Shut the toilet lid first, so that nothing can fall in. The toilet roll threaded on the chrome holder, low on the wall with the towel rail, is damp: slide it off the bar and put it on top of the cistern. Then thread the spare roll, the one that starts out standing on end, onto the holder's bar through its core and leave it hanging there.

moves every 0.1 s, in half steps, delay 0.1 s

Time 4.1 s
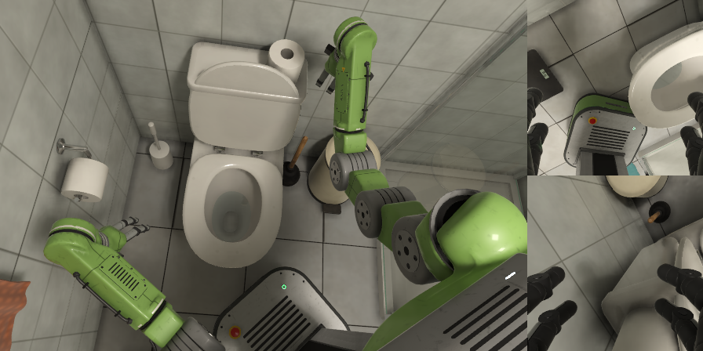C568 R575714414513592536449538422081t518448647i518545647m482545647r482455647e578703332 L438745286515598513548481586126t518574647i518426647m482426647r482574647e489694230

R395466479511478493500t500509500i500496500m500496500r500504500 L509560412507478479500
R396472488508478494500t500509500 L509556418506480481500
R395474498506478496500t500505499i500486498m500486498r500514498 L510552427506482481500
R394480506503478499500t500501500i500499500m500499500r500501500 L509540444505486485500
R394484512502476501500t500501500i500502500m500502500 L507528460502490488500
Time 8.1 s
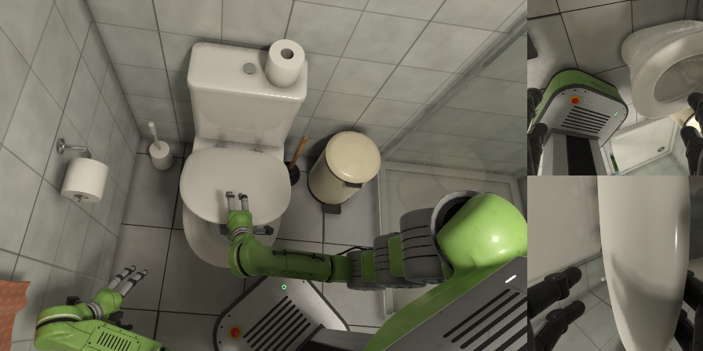C568 R508760322488572569497569427062t518462647i518540647m482540647r482462647e592728275 L442764259532591526521466592126t518574647i518426647m482426647r482574647e494702217

Ri500497500m500496500
Ri500496499
Ri500495499m500495499
Rm500494499 L504496499
Ri500495500m500494499
Ri500495500m500494499
Ri500495500
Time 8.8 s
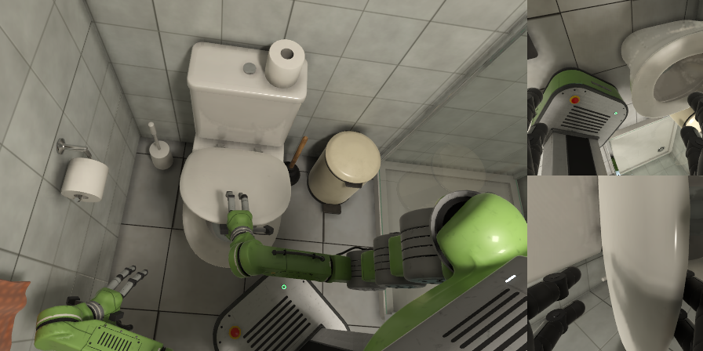C568 R508759322488572569497569428061t518462646i518539647m482539646r482462647e592728275 L442764259532591526521466592126t518574647i518426647m482426647r482574647e495702217

hold
R501490490t500494500i500502500m500501500r500494500
R500476475t500488500i500510500m500509500r500488500
R498462457t500484500i500518499m500516500r500484499
R498450444t500483500i500523499m500522500r500482500
R488444443502494501500t500482500i500526497m500524498r500482500
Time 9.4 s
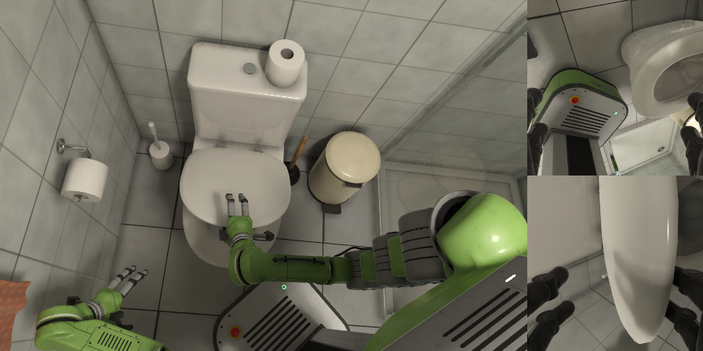C568 R508752315487571569496569428097t518445647i518558646m482557647r482446647e590727275 L442764259532591526521466592126t518574647i518426647m482426647r482574647e495702217

R473442455504486499500t500482500i500526496m500523497r500482500
R452446475507478498500t500490500i500513499m500512499r500487499
R430448499509472499500t500494500i500500502m500502501
R418454518513468500500t500497500
R413456525513466500500t500498500i500495502r500499500
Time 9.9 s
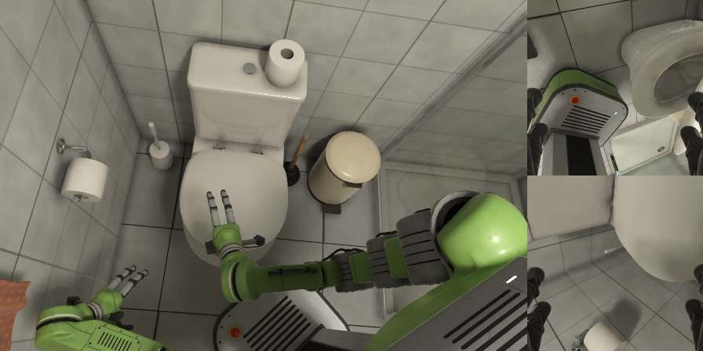C568 R495739310475567570509573433126t518427647i518578645m482576646r482427646e582727274 L442764259532591526521466592126t518574647i518426647m482426647r482574647e494702217

R411458525515464501500
R411458526515464501500
R411460526514464503500
R411460526514466503500
R409460526516466503500
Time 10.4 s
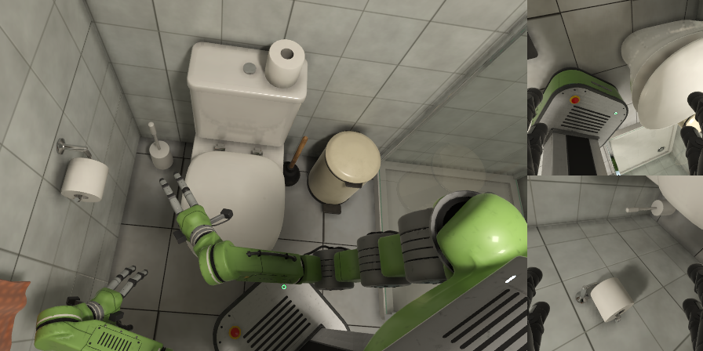C568 R470729317454559567529581449126t518426647i518574647m482575646r482426646e570725275 L442764259532591526521466592126t518574647i518426647m482426647r482574647e495702217

R409460526516466503500
R409462524516464503500
R409462524515464505500
R410460522517466506500
R410460522517466506500
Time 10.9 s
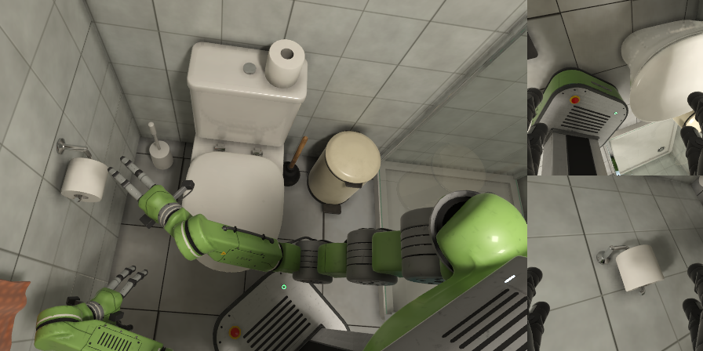C568 R442717324433547557540588474126t518426647i518574647m482574646r482426646e554719280 L442764259532591526521466592126t518574647i518426647m482426647r482574647e495702217

R414462521517468506500
R421464520514470507500
R435470516513474506500
R454476512509480505500
R472486507505486504500
